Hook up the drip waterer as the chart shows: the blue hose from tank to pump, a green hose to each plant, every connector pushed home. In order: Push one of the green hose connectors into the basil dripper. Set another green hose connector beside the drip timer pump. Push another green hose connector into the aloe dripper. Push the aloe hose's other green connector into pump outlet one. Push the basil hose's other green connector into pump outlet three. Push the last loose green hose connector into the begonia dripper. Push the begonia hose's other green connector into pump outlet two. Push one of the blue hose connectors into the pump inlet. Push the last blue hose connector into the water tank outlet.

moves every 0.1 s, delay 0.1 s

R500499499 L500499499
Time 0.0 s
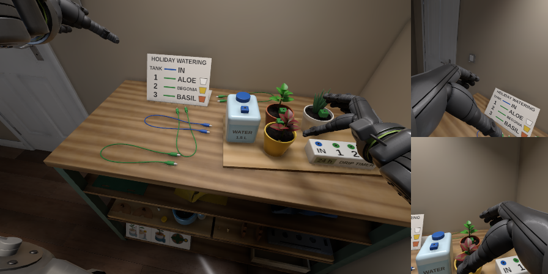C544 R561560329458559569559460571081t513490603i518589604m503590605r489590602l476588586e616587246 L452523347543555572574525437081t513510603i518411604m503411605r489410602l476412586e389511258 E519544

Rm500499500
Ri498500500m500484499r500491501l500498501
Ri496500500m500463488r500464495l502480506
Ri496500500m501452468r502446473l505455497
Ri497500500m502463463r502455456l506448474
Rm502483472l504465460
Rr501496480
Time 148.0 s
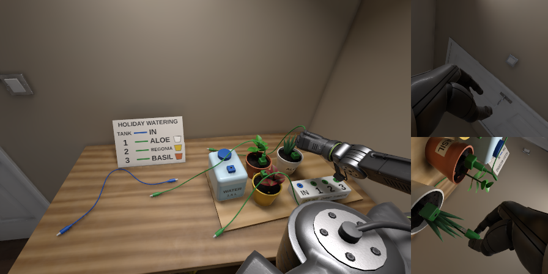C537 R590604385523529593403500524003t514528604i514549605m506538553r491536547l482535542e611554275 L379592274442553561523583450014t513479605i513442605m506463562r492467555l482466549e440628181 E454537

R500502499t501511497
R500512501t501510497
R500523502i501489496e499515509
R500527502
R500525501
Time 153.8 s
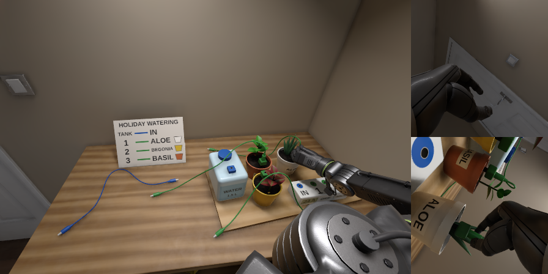C537 R591620386520529594403491523001t511530604i513550605m506538553r491536547l482535542e611566280 L379593274442553562523583450014t513479605i513442605m506463562r492467555l482466549e441628181 E454537

R501501500498500494500t509515494i503481492
R500500500498500493500t508514495i503483493
R500500499498500494500t507513496i501481492
R501500499t506515495i496479490
Rt507516494
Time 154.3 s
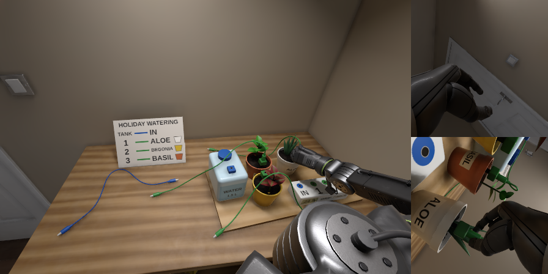C537 R590620386522529593403498524002t514529604i518550606m506538553r491536547l482535542e611565279 L379593274442553561523583450014t513479605i513442605m506463562r492467555l482466549e441628181 E454537

Ri500480491
R500500500500500499500t504509497i501490496
Rt500501500i503500500
Rt501500500i503502501
Rt500499500i502502501
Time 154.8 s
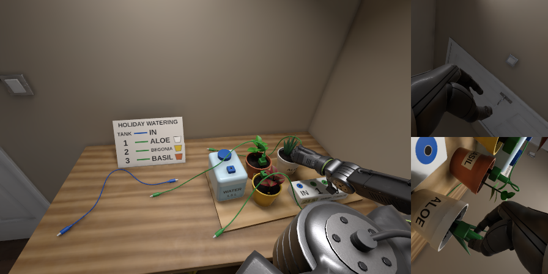C537 R590620386523529593403500524005t514527605i515550605m506538553r491536547l482535542e611565278 L379592274442553561523583450014t513479605i513442605m506463562r492467555l482466549e440628181 E454537

Rt501499500i501502500
Rt500498500i501503500
Rt500497499i501504499
R499499499t500497500i500503500m500500501r500499501l500500501
Rt499498500i498502500m500499505r500498503l501498502
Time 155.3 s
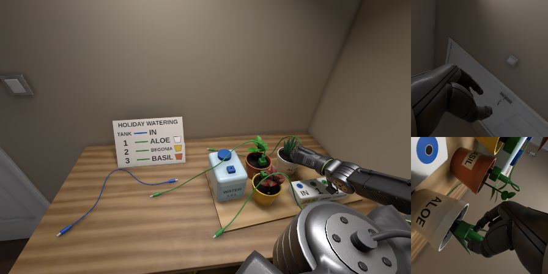C537 R590620386523529593403500524009t514524604i517554606m506538553r491536547l482535542e610565278 L379592274442553561523583450014t513479605i513442605m506463562r492467555l482466549e440628181 E454537

Ri497501500m500500505r500499505l500499503
R499498497m500500505r500499504l501499505
R498496493i497500500m500500505l500499504
R497492488i498500500r500500502
R496489483l500499502
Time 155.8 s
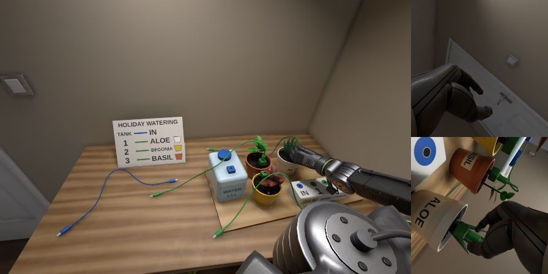C537 R590620385523529593403500524011t513523605i513556606m506537560r491534552l482533548e611565277 L379592274442553561523583450014t513479605i513442605m506463562r492467555l482466549e440628181 E454537

R495486479r500500502
R494484477m499500501
R495487480r500500502l501500501
R497491487
hold
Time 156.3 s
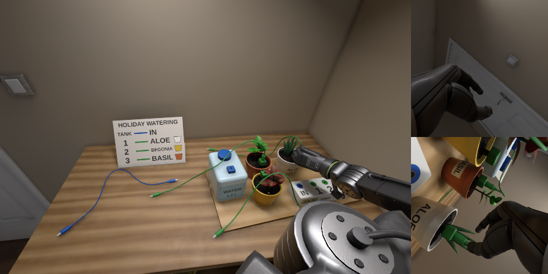C537 R588615377523529593403500524011t513523605i513556606m505537562r491534554l482532550e611562269 L379592274442553561523583450014t513479605i513442605m506463562r492467555l482466549e440628181 E454537

Rr500500501
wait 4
R499500499
R499500500
hold
hold
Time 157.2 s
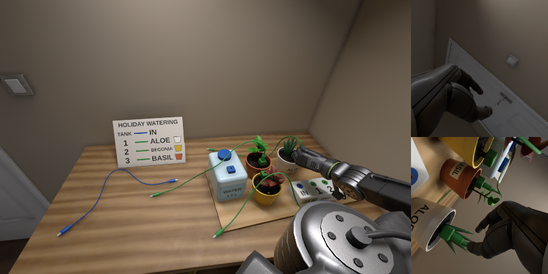C537 R588614376523529593403500524011t513523605i513556606m505537562r491534555l482532550e611562268 L379592274442553561523583450014t513479605i513442605m506463562r492467555l482466549e440628181 E454537

hold
R499489499t500498500i500502500
R499477499
R499464499
R499457499
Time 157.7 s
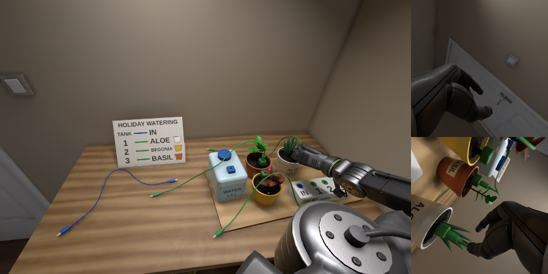C537 R588610376523529593403500524013t513521605i513557606m505537562r491534555l482532550e611560267 L379592274442553561523583450014t513479605i513442605m506463562r492467555l482466549e440628181 E454537

R499452499
R500451499
R499453499
R499459499
R499472499
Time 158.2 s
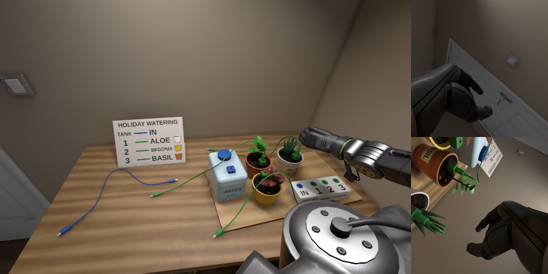C537 R588592376523530593403500524014t513521605i513558606m505537562r491534555l482532550e611546265 L379592274442553561523583450014t513479605i513442605m506463562r492467555l482466549e440628181 E454537

hold
hold
hold
hold
R490498506495503505500
R479497513490505510500
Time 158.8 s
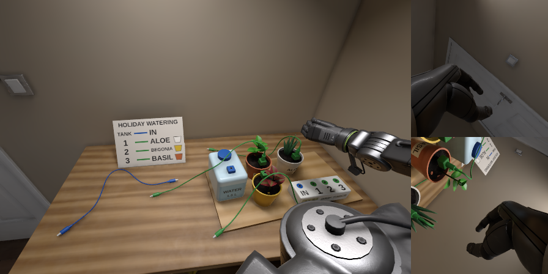C537 R588587376523529593403500524014t513521605i513558606m505537562r491534555l482532550e610540265 L379592274442553561523583450014t513479605i513442605m506463562r492467555l482466549e440628181 E454537

R469497519486507514500
R465497521484508515500
R463497522484509515500
R463497523484509515500e502526531
R463496523484510515500e501531533
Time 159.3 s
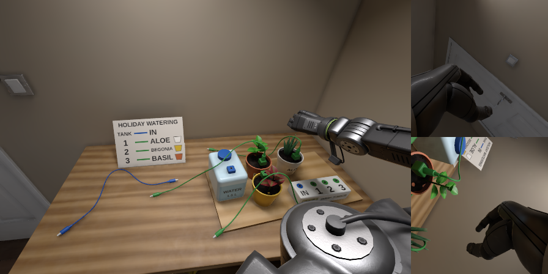C537 R578587383525549584407489534014t513521605i513558606m505537562r491534555l482532550e610542273 L379592274442553561523583450014t513479605i513442605m506463562r492467555l482466549e440628181 E454537

R463496523484510515500
R462496523485511515500
R462496524485512515500
R462496524485513515500
R461496525485513514500
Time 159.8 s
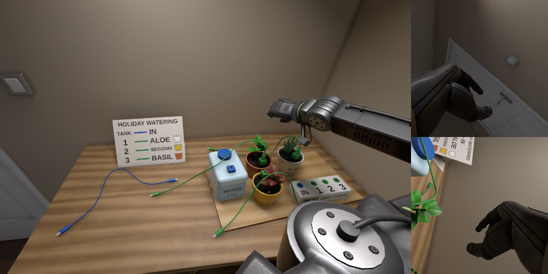C537 R563586393523571566416480550014t513521605i513558606m505537562r491534555l482532550e609552289 L379592274442553561523583450014t513479605i513442605m506463562r492467555l482466549e440628181 E454537

R461497525486514514500
R460497525486514513500
R460497525487515513500
R460497525487516512500
R459499526487516512500
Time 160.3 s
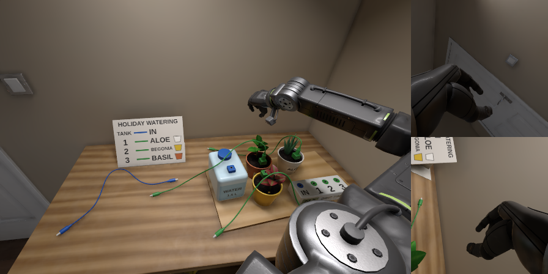C537 R547586403518587545432478570014t513521605i513558606m505537562r491534555l482532550e601554308 L379592274442553561523583450014t513479605i513442605m506463562r492467555l482466549e440628181 E454537

R459502526488517512500
R459507526488517512500
R461513525489518512500
R463520524490519511500
R466526522490519511500
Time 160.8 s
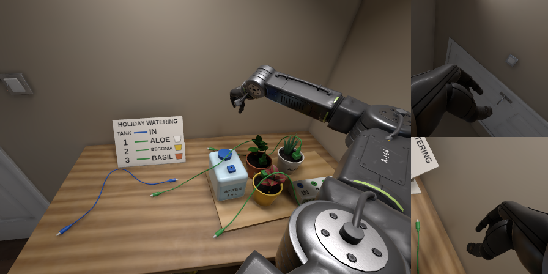C537 R531588413511596525454483587014t513521605i513558606m505537562r491534555l482532550e587554326 L379592274442553561523583450014t513479605i513442605m506463562r492467555l482466549e440628180 E454537

R470533519491520510500e463504527
R474539517492520510500e465504524
R479544514493521509500
R483547512494521509500
R486549509494522509500
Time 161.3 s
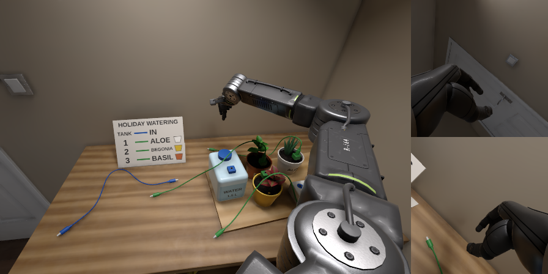C537 R518602421501600510482491598014t513521605i513558606m505537562r491534555l482532550e572557337 L379592274442553561523583450014t513479605i513442605m506463562r492467555l482466549e441628180 E454537

R487550508495522509500
R488550507496522509500
R490549506497521508500
R492544504498517507500
R495536503499513505500
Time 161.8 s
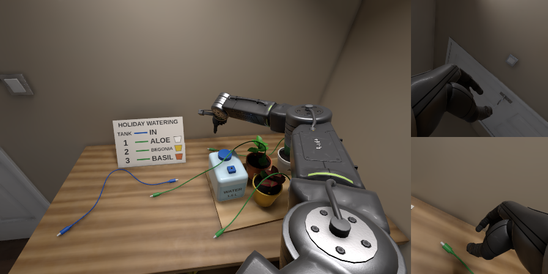C537 R512622425490599503513498599014t513521605i513558606m505537562r491534555l482532550e560563342 L379592274442553561523583450014t513479605i513442605m506463562r492467555l482466549e441628180 E454537

R497523501
R499512500
hold
hold
hold
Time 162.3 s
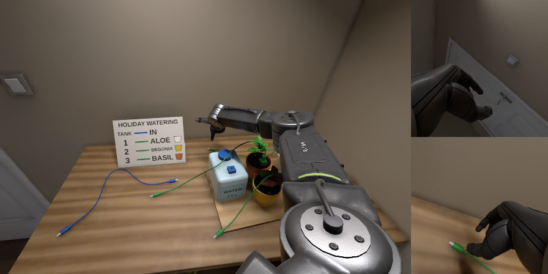C537 R511632426486599503524500597014t513521605i513558606m505537562r491534555l482532550e555567343 L379592274442553561523583450014t513479605i513442605m506463562r492467555l482466549e441628180 E454537

hold
hold
R500498498
hold
hold
R501498498
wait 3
R500512499e493502502
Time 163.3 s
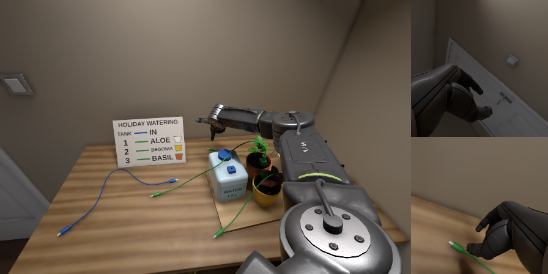C537 R511632426486599503524500597014t513521605i513558606m505537562r491534555l482532550e555567343 L379592274442553561523583450014t513479605i513442605m506463562r492467555l482466549e441628180 E454537

R500525499
R500535499
R500537499
R500533499
R500525498
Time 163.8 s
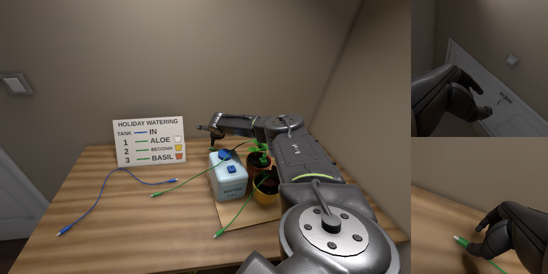C538 R511642426486599503524500597014t513521605i513558606m505537562r491534555l482532550e552570343 L379592274442553561523583450014t513479605i513442605m506463562r492467555l482466549e441628180 E454537

R500519498
R500515498
R500512499
R500510499
hold
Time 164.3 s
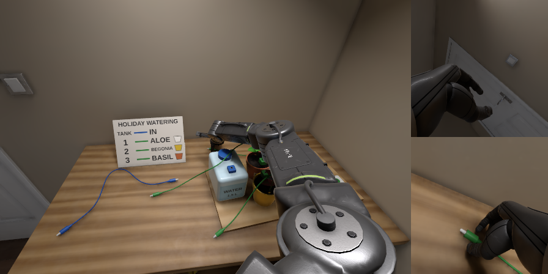C537 R511650426486599503524500597014t513521605i513558606m505537562r491534555l482532550e548574343 L379592274442553561523583450014t513479605i513442605m506463562r492467555l482466549e441628180 E454537

hold
hold
Rt500504500i500496500
Rt500506500i500494500
hold
Rt499505500i500493500
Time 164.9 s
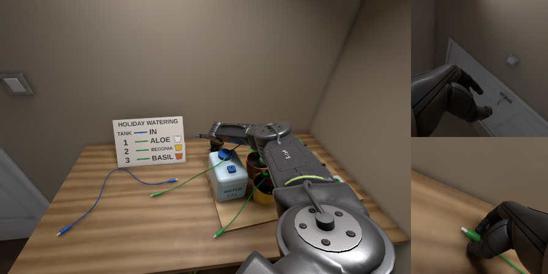C537 R511651426486599503524500597010t513523605i513555606m505537562r491534555l482532550e547575343 L379592274442553561523583450014t513479605i513442605m506463562r492467555l482466549e441628180 E454537

Ri500497500
Rt501511497i502488496m500500499r500500499l500501499
Rt502521491i504478490m500500497r500500497l500500498
R500496498t503523490i505478489
R500491498t502521491i503480491l501500498
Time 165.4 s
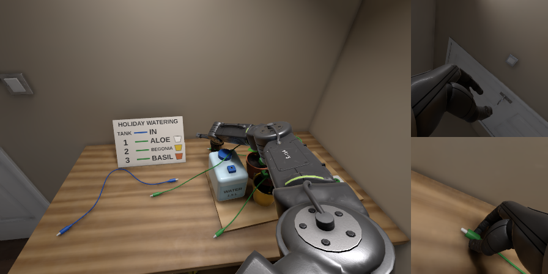C537 R511651426486599503524500597003t513528604i514549605m505537561r491534554l482533549e547575343 L379592274442553561523583450014t513479605i513442605m506463562r492467555l482466549e441628180 E454537

R500484498t503521491i504479490m500500497r500500498l501501498
R500478499t503522491r500500498
R500472499r500500498l500500498
R500469498t503521492i504480491m500500497r500500498l500500498
R500475499
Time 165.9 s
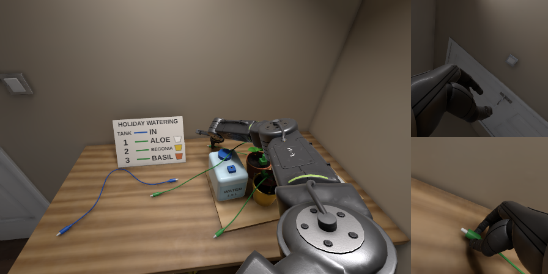C537 R511646426486599503524500597002t512529604i513549605m505537557r492534551l483533546e550572343 L379592274442553561523583450014t513479605i513442605m506463562r492467555l482466549e441628180 E454537

R500485498t503519493i503482493r500500498l500500498
Rt503518493m500500498r500501498l500501498
Ri503483493m500500498
Rt503515495i500484493
Rt504513496i498485494m500501499r500501499l500501499
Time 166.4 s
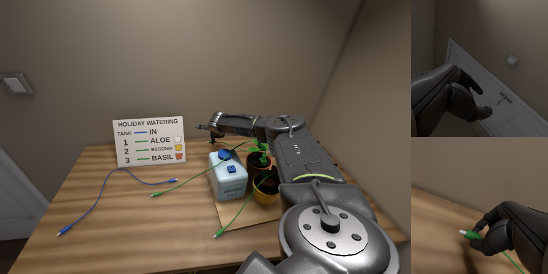C537 R511640426486599503524500597002t512529604i518549606m505537554r492534548l482534543e552570343 L379592274442553561523583450014t513479605i513442605m506463562r492467555l482466549e441628180 E454537

Ri497486494
Rt506513496i499487495
Rt504513496i500488496r500501499
Ri501489496
Rt501512496
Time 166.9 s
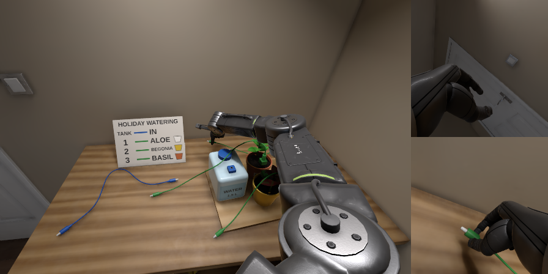C537 R511640426486599503524500597003t515528605i514549606m505538553r492535547l482535543e552570343 L379592274442553561523583450014t513479605i513442605m506463562r492467555l482466549e441628180 E454537

Ri502489496
Rt500510497
R501492498501499498500
R503478497503496494500t500512496i502488495
R506462495504493489500e514480499
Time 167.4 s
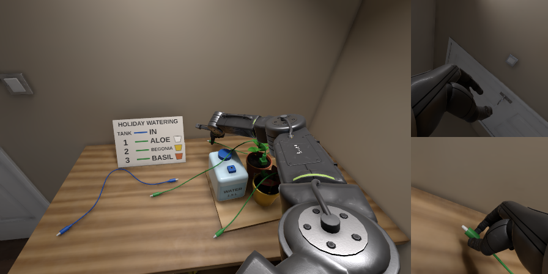C537 R511640426487599503524500597003t515528605i513550606m505538553r492536547l482535542e552570343 L379592274442553561523583450014t513479605i513442605m506463562r492467555l482466549e441628180 E454537

R509449493505490484500t500513495i502487495
R511441491506488482500t500516494i502484494
R513438490507487480500t501520492i503480492
R519438489507486479500t501522491i504478490
R526442487507486479500t501521491
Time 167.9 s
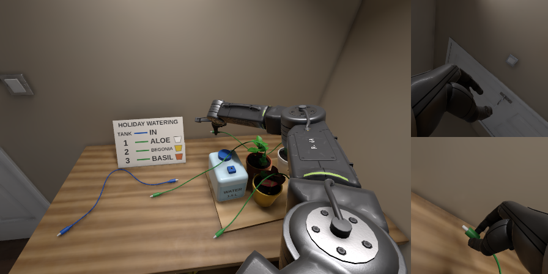C537 R515622424506599510510489599003t515529604i513550605m505538553r492536547l482535542e561562342 L379593274442553561523583450014t513479605i513442605m506463562r492467555l482466549e441628180 E454537

R536448485507486479500t501520492i503480491
R544456483507487479500t501518493i502481492
R551464481507487479500t501517493i502482492
R556472479507487479500t500516494i501483493
R558478477507487479500t503515495
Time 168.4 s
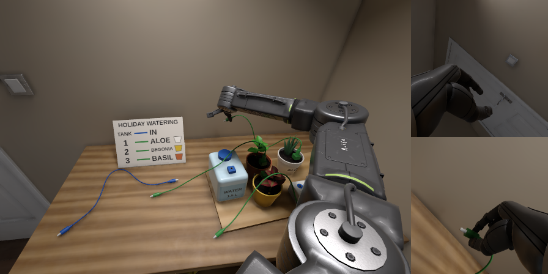C537 R529602419530592524486479597002t513529604i521549606m505538553r492536547l482535542e576557335 L379592274442553561523583450014t513479605i513442605m506463562r492467555l482466549e441628180 E454537

R559481474507487479500t507513496i494484493e547499459
R557484469507486479500t509514495i501485494e546500455
R554486462507486479500t506514495i502488495e545500449
R550489456507486479500t502513495i502489496e543498444
R547494450506487479500t499514495i502488495e539496439
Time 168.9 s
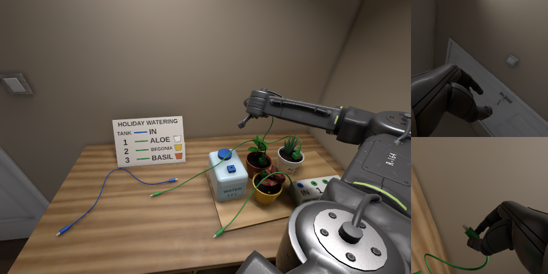C537 R553593409549577541462477590003t517528604i513549605m505538553r492536547l482535542e594555318 L379592274442553561523583450014t513479605i513442605m506463562r492467555l482466549e440628180 E454537

R544499447506487479500t499517494i503484494e534495436
R543505446506487479500t499520492i504480491
R543510447507487479500t500521491i504479490
R544515448507486479500t499520492
R545519450507486479500i504479491
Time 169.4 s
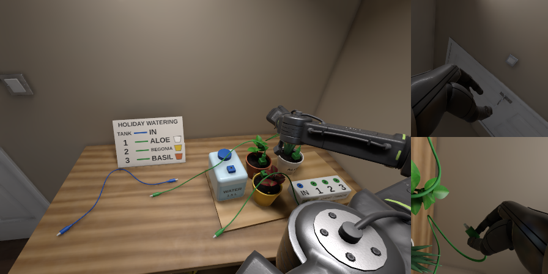C537 R571593390560556557440483579002t516529604i513549605m505538553r492536547l482535542e608554293 L379592274442553561523583450014t513479605i513442605m506463562r492467555l482466549e440628181 E454537

R545524451506486479500
R544529453506487479500e502514431 Le500500500
R543535456506487479500t500519493i504481492e500506445
R540540460506488480500t499517493i503482492e498491469
R535544465505489483500t499516494i503483493e499487486
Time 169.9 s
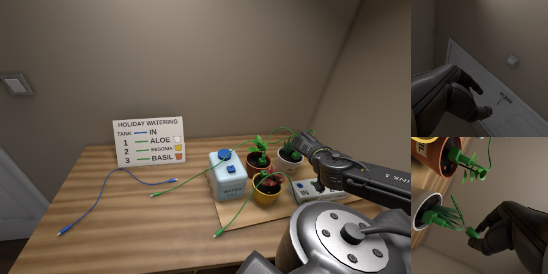C537 R589601373560532573424495565002t515529604i513549605m505538553r492536547l482535542e611556265 L379592274442553561523583450014t513479605i513442605m506463562r492467555l482466549e440628181 E454537

R528543471503491488500t499515495i503484494e500489500
R520539479501494493500e501494509
R513530486t502515495i503485494e501498513
R507518492t503514495e501498510
Ri502487495
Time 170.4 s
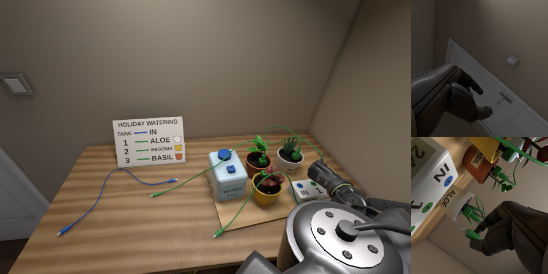C537 R600617362556518581417505556003t512529604i514549605m505538553r492536547l482535542e611553264 L379592274442553561523583450014t513479605i513442605m506463562r492467555l482466549e440628181 E454537

R500502498t504513496
hold
Rt504514495i501486494
hold
Rt504515495
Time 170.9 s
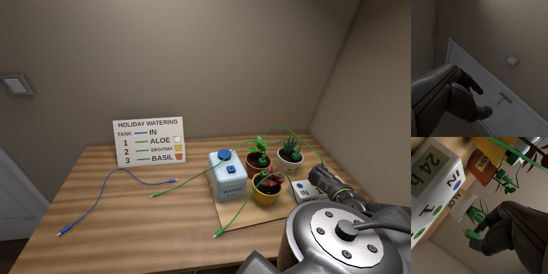C537 R601620361556519581417506556003t512528604i514549605m505538553r492536547l482535542e611553265 L379592274442553561523583450014t513479605i513442605m506463562r492467555l482466549e440628181 E454537

R500499500t504517494i503484494
Rt503520492i503482492
R500500501i503481492
Ri501481492
Rt505518493i496480491
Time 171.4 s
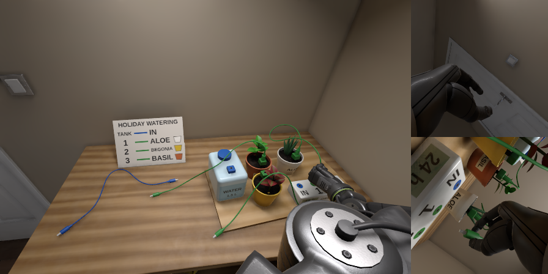C537 R601620362556519581417506556001t512530604i521548605m505538553r492536547l482535542e611553265 L379592274442553561523583450014t513479605i513442605m506463562r492467555l482466549e440628181 E454537

hold
Rt509516494i501482492
Rt508515495i502485494
Rt505513496i501486495
Rt503512496i499487495
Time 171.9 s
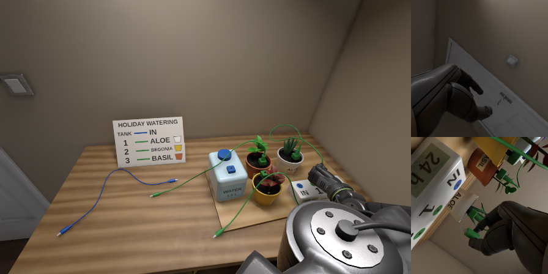C537 R601620362556519581417506556003t515529604i516550606m505538553r492536547l482535542e611553266 L379592274442553561523583450014t513479605i513442605m506463562r492467555l482466549e440628181 E454537

Ri501488496
Rt501511496i502490496
R499499499
R498499500i501488496
R497499501500499500500t501514495i502485495 B500500498
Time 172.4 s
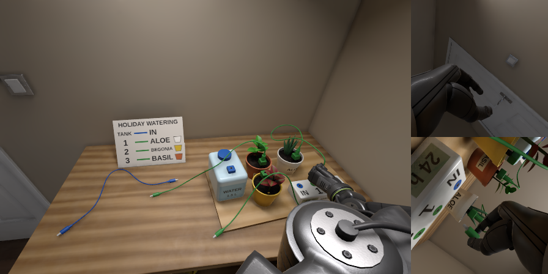C537 R601620362556519581417506556003t516529604i514550605m505538553r492536547l482535542e611553266 L379592274442553561523583450014t513479605i513442605m506463562r492467555l482466549e440628181 E454537

R495499503t502521492i504479491 B500501496
R494499504500498500500t501520492 B500501495
R492499505t501519493i504481492 B499501494
R490499506501498500500t500517494i503482493 B499501492
R489499508501498500500t500516494i503484493 B499502490
